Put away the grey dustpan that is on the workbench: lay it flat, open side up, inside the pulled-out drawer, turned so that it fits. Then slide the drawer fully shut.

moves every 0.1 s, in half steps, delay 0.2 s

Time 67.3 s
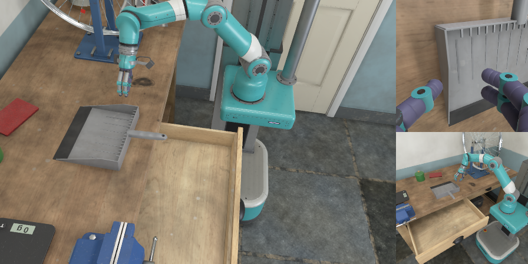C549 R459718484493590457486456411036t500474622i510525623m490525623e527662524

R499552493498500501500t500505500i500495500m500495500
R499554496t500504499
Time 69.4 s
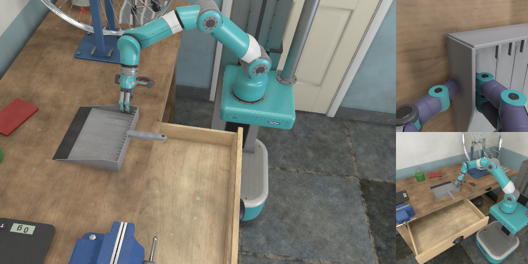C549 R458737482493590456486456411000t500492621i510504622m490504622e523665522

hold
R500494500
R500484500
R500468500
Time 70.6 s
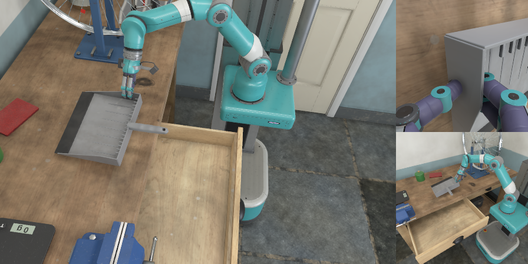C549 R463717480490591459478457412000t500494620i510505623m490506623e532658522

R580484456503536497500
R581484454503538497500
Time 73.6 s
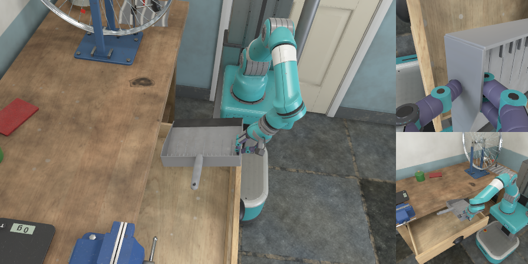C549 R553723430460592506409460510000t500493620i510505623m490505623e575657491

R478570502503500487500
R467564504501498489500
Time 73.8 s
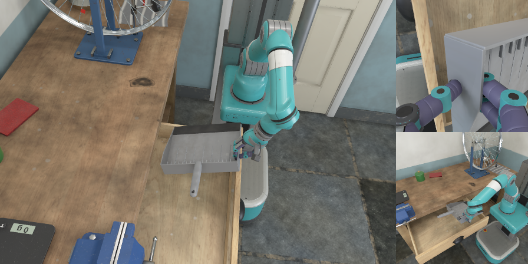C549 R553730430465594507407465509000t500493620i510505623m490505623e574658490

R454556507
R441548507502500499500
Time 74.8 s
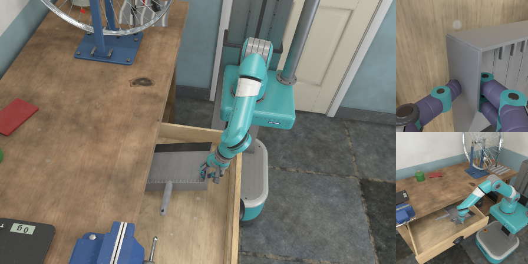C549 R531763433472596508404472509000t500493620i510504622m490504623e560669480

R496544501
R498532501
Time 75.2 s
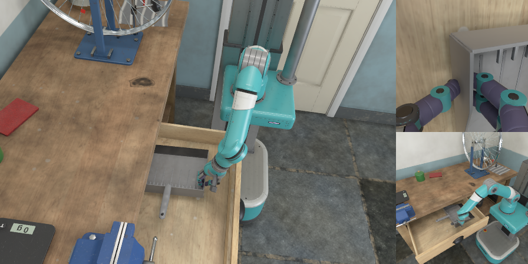C549 R530774433471595508405471509000t500493621i510504622m490504622e559675476

R500506500t500513494i500487493m500486492
Rt500501500i500500501m500500501
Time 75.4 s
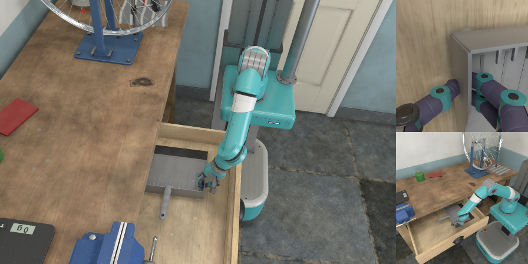C549 R530776433471595508405471509000t500492621i510504622m490503622e559677475

Rt500499500i500501500m500502500
Rt500498500i500503500m500503500
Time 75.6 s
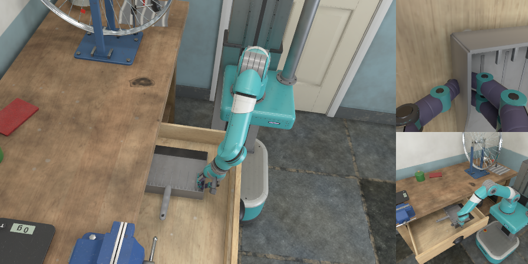C549 R530776433471595508405471509000t500492621i510504622m490504623e558677475

Rt500496499i500503499m500503499
Rt500494500i500507500m500507500
Rt500493500i500507500m500507500
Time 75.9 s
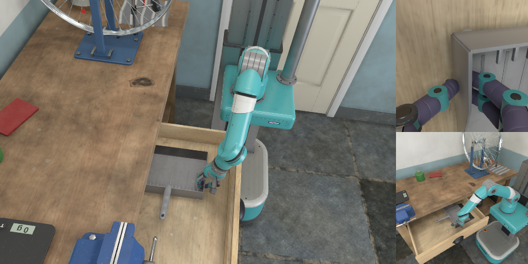C549 R530776433471595508405471509002t500490621i510507623m490507623e559677475

Rt500497501i500506501
hold
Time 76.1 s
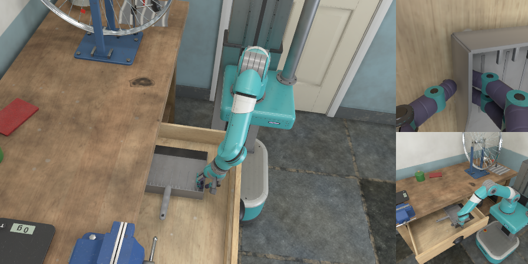C549 R530776433471595508405471509009t500487621i510510622m490510623e558677475

hold
hold
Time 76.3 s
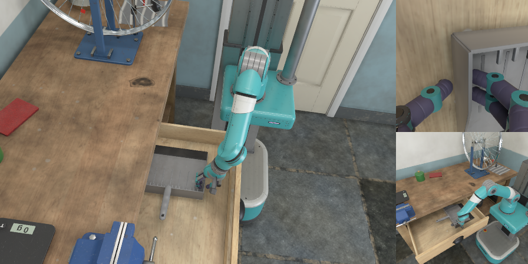C549 R530776433471595508405471509015t500484622i510514623m490513623e558677475

Rm500501500
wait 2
R500490500t500496500i500504500m500504500
R502476499
R506458501t500497500
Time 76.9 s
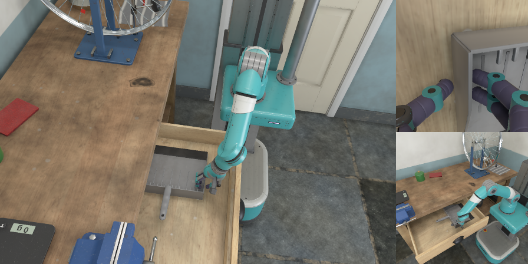C549 R530776433471595508405471509015t500485622i510514623m490514623e558677475

R510440500500500503500
R517422499501500504500
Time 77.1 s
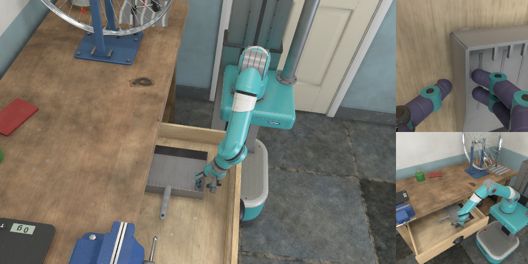C549 R530774433471595508405471509020t500482622i510516623m490517623e559676475

R527410496501500507500
R542416494500500510500
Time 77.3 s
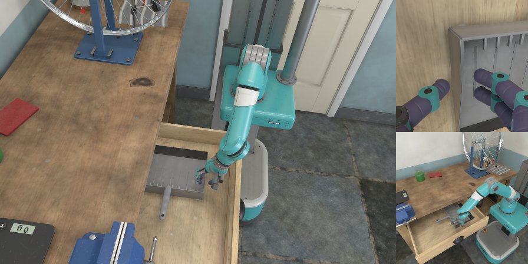C549 R531768433470595508405470509022t500481622i510518623m490518623e560672478

R559430493501500514500
R576450492502500519500
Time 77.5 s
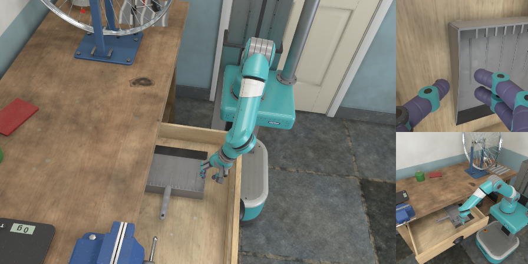C549 R534758432468594508406468509022t500481622i510518623m490518623e563668481

R591468491501500520500
R599486489502500522500
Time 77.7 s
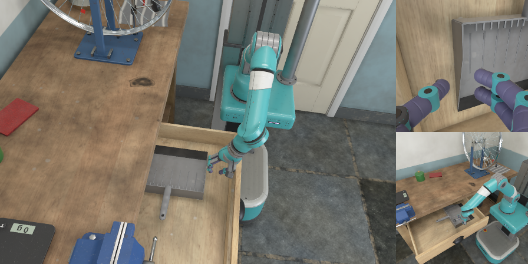C549 R540750432463593508408463509022t500481622i510518623m490518623e568664484

R604500488502500522500
R592520490502500524500
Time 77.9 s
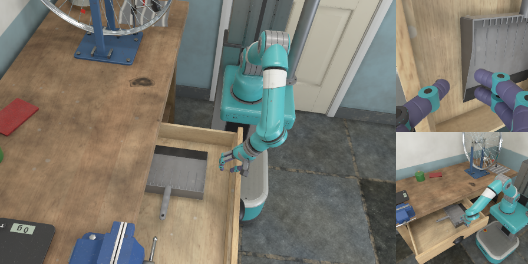C549 R549746431456590508411456508022t500481622i510518623m490518623e574664484

R573538492500500526500
R549562496500500526500
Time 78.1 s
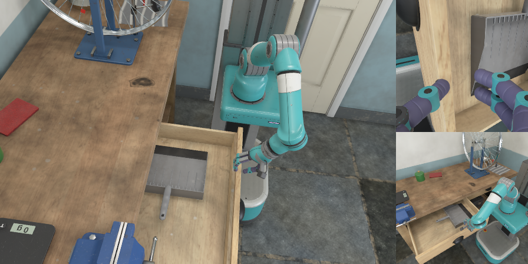C549 R560746429449586508415448508022t500481622i510518623m490518623e582666482

R527584499500500526500
R508596501502500524500
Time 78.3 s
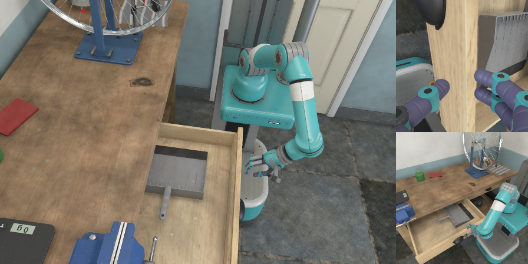C549 R569750428441580509420440508022t500481622i510518623m490518623e589671479

R496596501500500523500
R483578504500500518500
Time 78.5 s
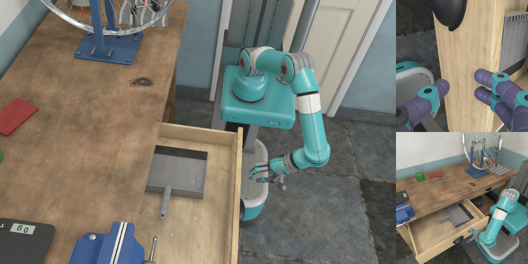C549 R572758428433574509427432508022t500481622i510518623m490518623e594679475

R470558504500498513500
R451534506500498510500
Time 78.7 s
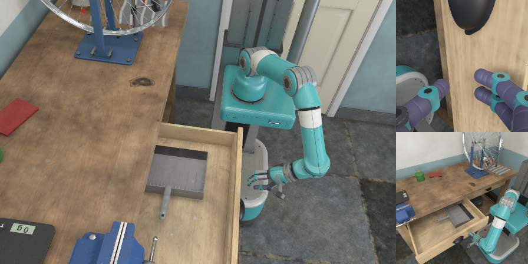C549 R571769428427567510433426508022t500481622i510518623m490518623e597688471

R435516509501500507500
R418504510499500506500
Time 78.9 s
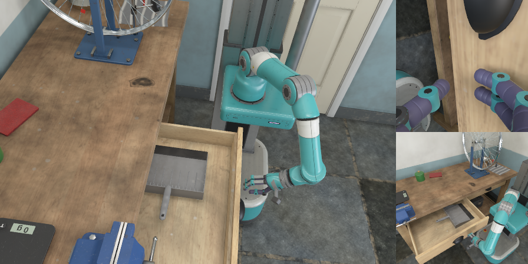C549 R568775429423563509437422507022t500481622i510518623m490518623e597693468

R396506512501500507500i500505502m500505502
R380506515501500507500i500507502m500507503
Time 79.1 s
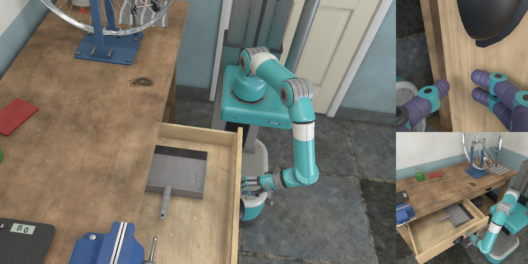C549 R563777430421561509440420507018t500481622i510513621m490514621e595694467

R379506516502502509500i500508503
R377506517502502509500i500509503m500509504
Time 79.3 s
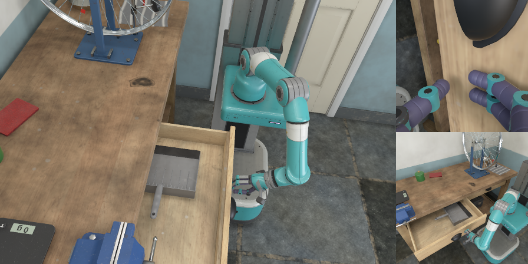C549 R553777431419558509443418507017t500481622i510513621m490513621e590693466

R377506517502500509500i500511504m500510504
R379504516502500509500i500512504m500511504
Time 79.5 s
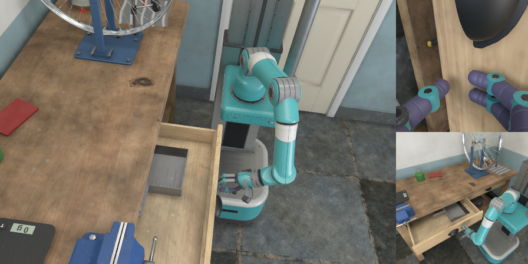C549 R541777432417555509446416507017t500481622i510512621m490512621e583693465

R380504515500500510500i500512504m500512504
R380504515500500510500i500512503m500512504
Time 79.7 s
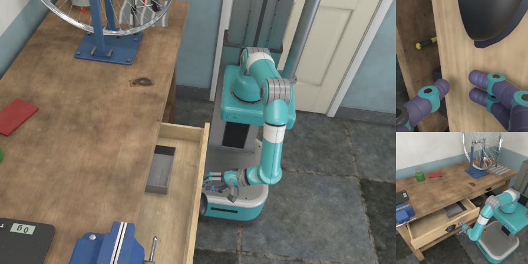C549 R529777433415552510449414506018t500481622i510513621m490513621e576693465

R379502516502500509500i500513503m500513504
R379502516501502507500i500513503
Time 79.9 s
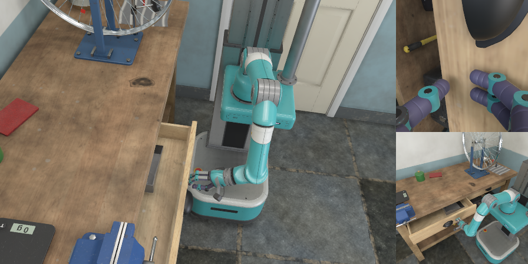C549 R517778435413548510452412506018t500481622i510514622m490514622e569695465

R382500516499502506500i500514503m500514503
R390500514m500514503
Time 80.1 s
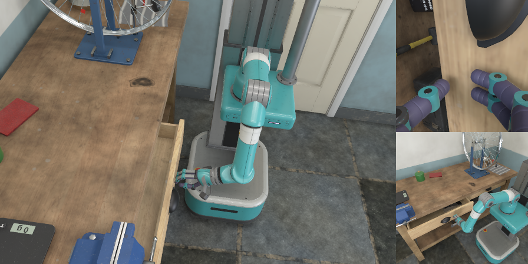C549 R505778436411545510455411505019t500481622i510515622m490515622e562696465

R403498514i500514503m500514503
R419498512i500514503m500514503
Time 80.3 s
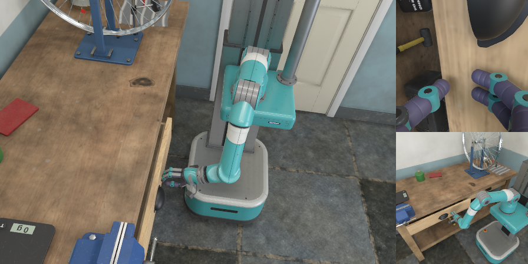C549 R494778438410543510457410505020t500481622i510516622m490515623e554698466

R435496509m500514503
R449496508i500514503m500514503
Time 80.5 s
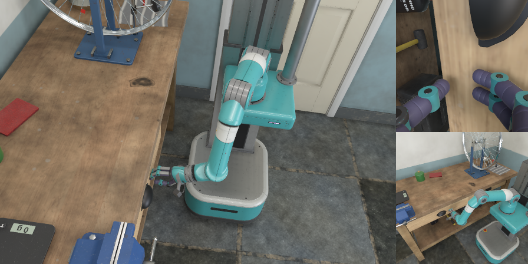C549 R484778439410543510457410505021t500481622i510516623m490516623e548700468

R461496506
R473496504m500514503
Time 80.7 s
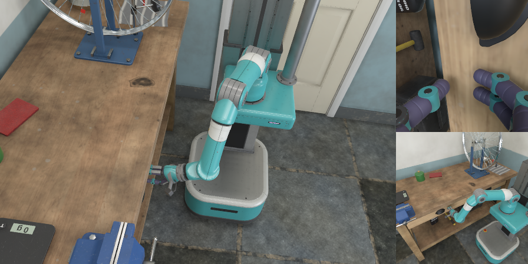C549 R478778439410543510457410505022t500481622i510517623m490517623e545701469

R480496504
Rm500515503
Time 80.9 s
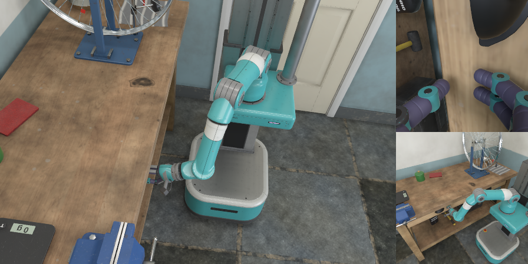C549 R475778440410543510457410505022t500481622i510518623m490517623e543701470

R483498504500500500500i500515503m500516503
Ri500516503
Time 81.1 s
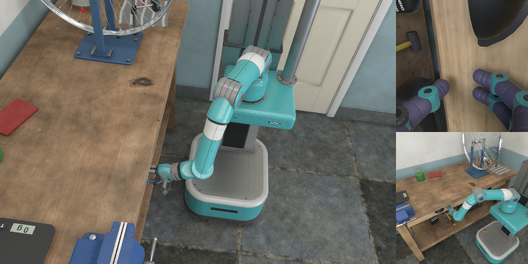C549 R474778440410543510457410505021t500481622i510516623m490516623e542701470

Rm500517503
R484500503t500496500i500521502m500522502
